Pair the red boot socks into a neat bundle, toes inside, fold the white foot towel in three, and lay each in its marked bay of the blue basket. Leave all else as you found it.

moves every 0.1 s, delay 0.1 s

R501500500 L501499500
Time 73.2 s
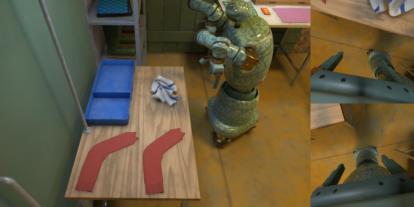C547 R598707590500600500501500600110e579667658 L586703483500600500501500600110e578674550

L501500500
R500500500e501499501 L500501500e500501500
R500500500e502497502 Le501500501
Re502496502 Le502499501
Re503495502 Le502500501
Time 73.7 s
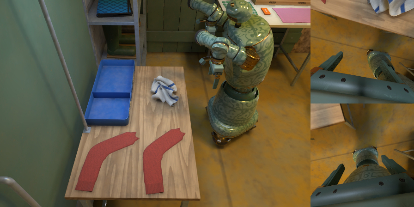C547 R597707590501600500500500600110e579666659 L586703483500600500501500600110e578674550

Re504493503 Le503500501
Re504492503 Le504500501
Re505491503 Le504500501
Re505491503 Le505500501
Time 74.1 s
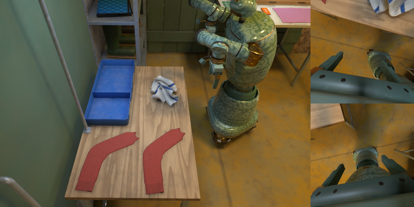C547 R597707590501600500500500600110e581663660 L586703483500600500501500600110e580673550

R500500500e505491503 Le506499501
R501499500e505491502 Le506499501
Re505492502 Le505499501
R501499500e504492502 Le505499501
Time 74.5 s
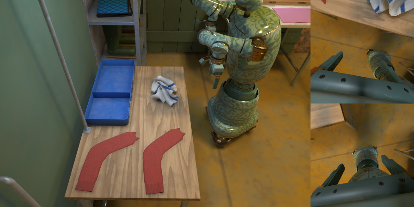C547 R598707590500600500500500600110e583659661 L586703483500600500501500600110e582673551

Re504493501 L500499500e505498500
L501498500e504498500
R501498500
R500499500
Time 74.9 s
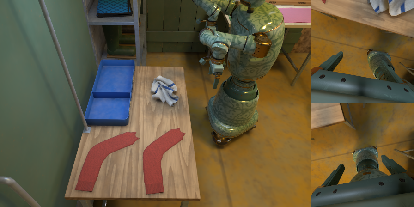C547 R598707590500600500501500600110e584657661 L586703483500600500501500600110e584672551

hold
hold
hold
hold
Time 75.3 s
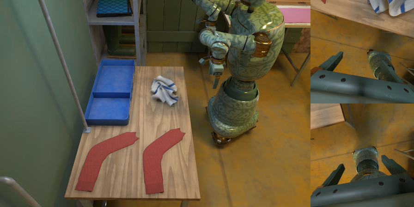C547 R598707590500600500501500600110e584657661 L586703483500600500501500600110e584672551

hold
L500499500500501500500
L499498500500502501500
L498498499499503501500
L496497498498505502500
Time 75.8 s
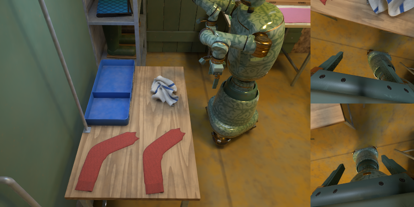C547 R598707590500600500501500600110e585657661 L585703483500600500502500600110e584672551

L494496497497507502500e500505499
L493495496497509503500e499508498
L491495496496511503500
L489494496495513504500
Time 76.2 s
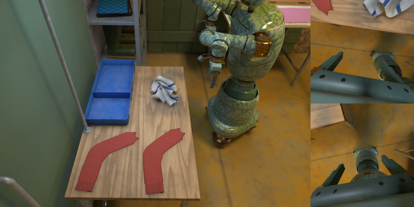C547 R598707590500600500501500600110e585656661 L583701482496600497512504599110e584674551

L487493496494515504500e500505500
L487492495493517504500e500508498
L485491495492519504500e500509498
L483489496492521504500e499509497
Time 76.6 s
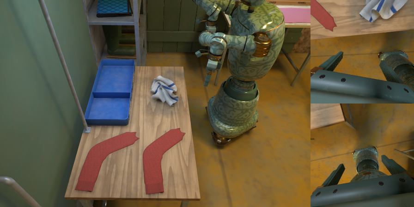C547 R598707590500600500501500600110e585656661 L577698479488599489537515592110e584676551

L481488498491523503500e500509499
L479488498489525503500e500509499
L478487499488527503500e500511499
L477487501487529502500e500512498
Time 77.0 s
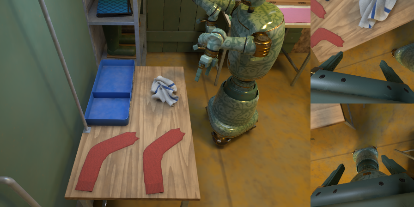C547 R598707590500600500501500600110e585656661 L568693479478595480565530570110e584680550

L475485504485531501500e501512499
L474485507484533500500e501513499
L472486510483534500500e502513499
L471487513482536499500e502514499
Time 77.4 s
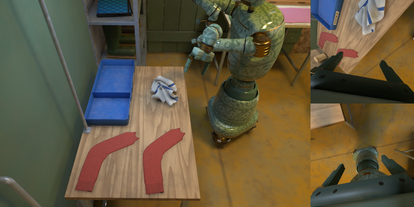C547 R598707590500600500501500600110e585656661 L556687481465590473588541524110e584685549

L471487517480539498500e502515498
L469488521479541497500e502516498
L469490526477542496500e503516498
L470493531476543495500e504517499
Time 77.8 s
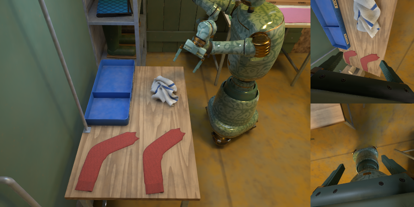C547 R598707590500600500501500600110e585656661 L543682489451582471584535458110e585691549

L471496536475545494500e504517499
L472500540474546493500e505518498
L473505546473548492500e506519498
L476509551472550492500e506519498
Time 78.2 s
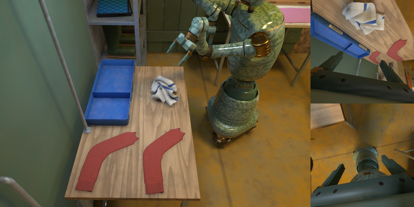C547 R598707590500600500501500600110e585656661 L530681506441577477537501407110e587699548

L479515554470552491500e507520497
L483520552466549489500e508522493
L488517528465528491500e506521483
L493503491469496499500e502516473
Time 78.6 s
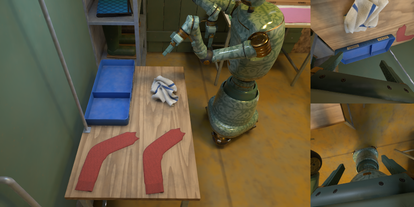C547 R598707590500600500501500600110e585656661 L522688527438577482467454417110e590707547

L496486465477475510500e499509470
L499474459482469519500e499504471
L502467462483470525500e500503471
L503464469482474529500e501503470
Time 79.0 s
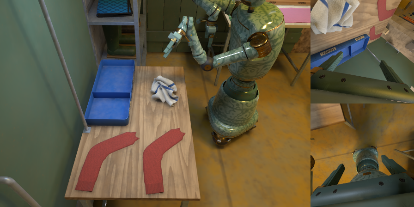C547 R598707590500600500501500600110e585656661 L520681514442553438504426433110e590712535

L502463477481480532500e502503470
L502462484480485534500e503502470
L502463492479491535500e504502470
L501465501478497534500e505501470
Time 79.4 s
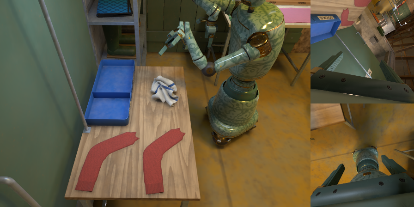C547 R598707590500600500501500600110e585656661 L521665505449504414557427463110e590713522

L499470509477503533500e506500469
L498475515475509531500e508500468
L499479520473514528500e511500467
L501481525468518525500e513499464
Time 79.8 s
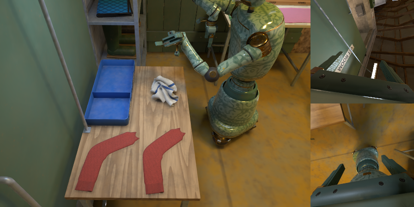C547 R598707590500600500501500600110e585656661 L520653510454451426585452478110e592713509

L505483533460520520500e517499460
L507491540453519513500e521499458
L507505545449517505500e524496458
L502524546449515497500e525494461
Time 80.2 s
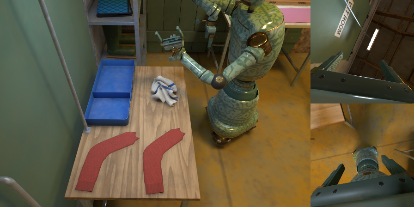C547 R598707590500600500501500600110e585656661 L522648526458411483590462479110e599712493

L495541542452512489500e524492465
L487551533457507483500e520490471
L482548525464502480500e513489479
L479538521472499480500e505488488
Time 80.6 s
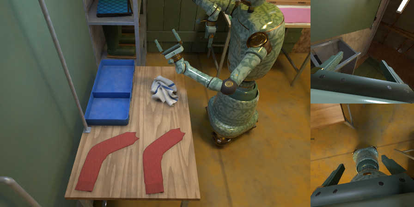C547 R598707590500600500501500600110e585656661 L518666542446430546579439499110e608710479

L479528519476498481500e499487494
L481523518479498482500
L485522516480497483500
L489522514480497483500
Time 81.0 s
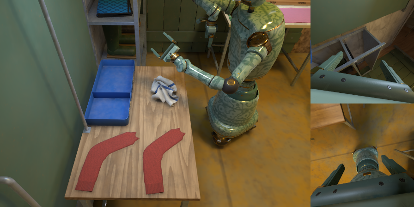C547 R598707590500600500501500600110e585656661 L510680550429467562559424526110e609705475

L493523510481498483500
L497524506481499484500
L500525503480499484500e495486498
L503523500481499485500e495491500
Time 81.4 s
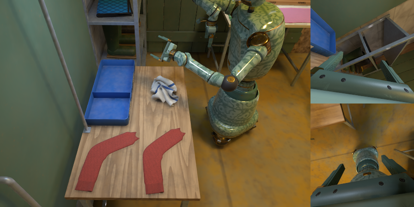C547 R598707590500600500501500600110e585656661 L507691553424503565539423550110e606700475

L506522498481499486500e496491500
L508521495481499487500e496489500
L510520492481499487500e496490500
L511519490482499488500e496490500
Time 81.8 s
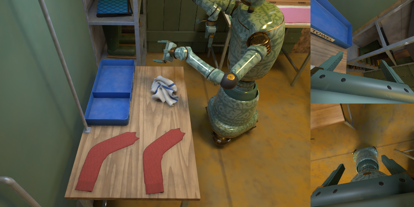C547 R598707590500600500501500600110e585656661 L509700552427536558524434571110e605696475

L512515488483499489500e497490500
L513512486483500490500e497491501
L513511485483500491500e497492501
L512509485484500492500e497492501
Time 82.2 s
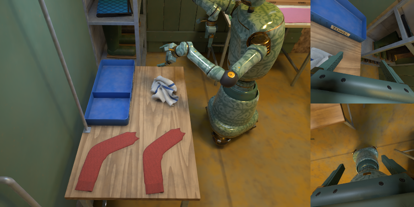C547 R598707590500600500501500600110e585656661 L515707546434560545515451586110e603692475

L512507484485500492500e497492501
L513505484485500493500e497492501
L512503484486500494500e497493501
L511502485487500494500e498492500
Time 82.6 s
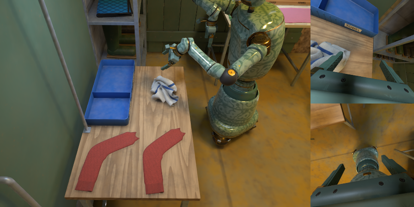C547 R598707590500600500501500600110e585656661 L520710539441575529511471595110e603689475

L510501485488500495500e498493501
L509499486489500496500e498495501
L508498487490500496500e498496501
L508498488491500496500e498496501
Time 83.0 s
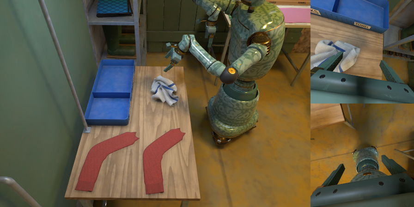C547 R598707590500600500501500600110e585656661 L524710533446582516510488599110e602686475

L507498489492500497500
L506497491493500498500
L505497492493500498500
L504498493495500499500
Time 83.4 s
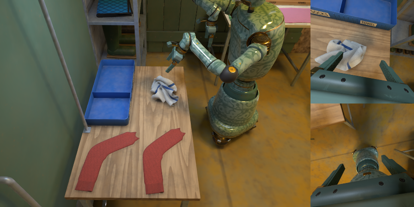C547 R598707590500600500501500600110e585656661 L526710528449586506510499600110e602684475

L503498495496500499500
L502499496497500499500e499502501
L501499498
hold
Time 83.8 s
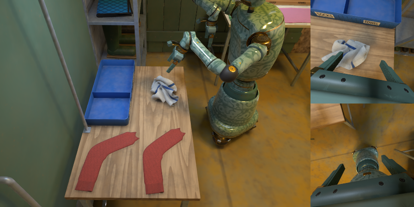C547 R598707590500600500501500600110e585656661 L527709526450586501510504599110e601683475

hold
L501499500
L501499500
hold
hold
hold
L501499500
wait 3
B501502500
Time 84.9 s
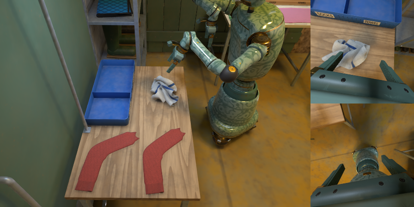C547 R598707590500600500501500600110e585656661 L527709526450587501510504599110e601683475

L501499500 B502506500
B503512500
B505517500
B507522500
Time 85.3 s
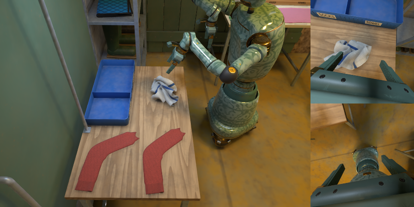C547 R597707588500600500501500600110e584656659 L526709524450587501510505599110e601683472

B508528500
B509533499
B511537499
B512541500
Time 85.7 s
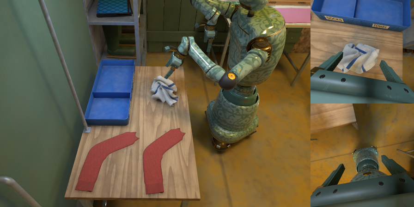C547 R594707576500600500501500600110e580656647 L523709512450587501510504599110e597683461

B513546500
B515550499
B516553499
B517557499
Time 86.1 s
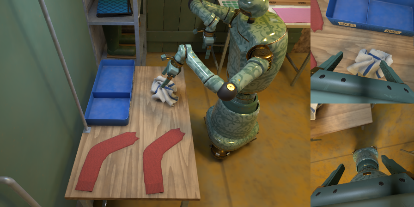C547 R587707554500600500501500600110e575656628 L516709490450587501510504599110e591683441

B517560499
B518563500
B519565500
B520567499
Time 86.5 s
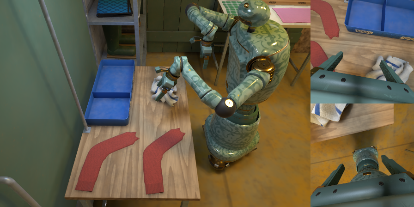C547 R579707527500600500501500600110e567656602 L508709463450587501510504599110e583683416

B520569499
B521570499
B521570499
B521571499
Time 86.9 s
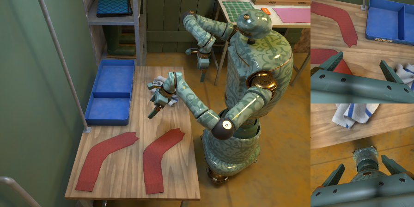C547 R570707497500600500501500600110e558656573 L499709434450587502510504599110e574683386

B521572499
B521571500
B521571500
B520568499
